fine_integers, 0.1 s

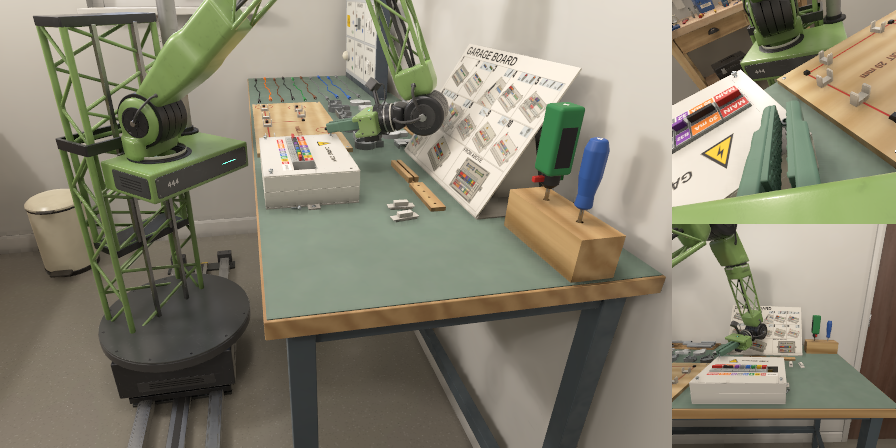R 543 123 86, -95 -22 -23, -22 97 0, 7. Base. Camera 1152 -794 377, -48 76 -45, 84 54 0
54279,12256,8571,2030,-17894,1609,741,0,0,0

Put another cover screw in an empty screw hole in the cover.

54270,12243,8446,2036,-17912,1603,46,2,-2,-1
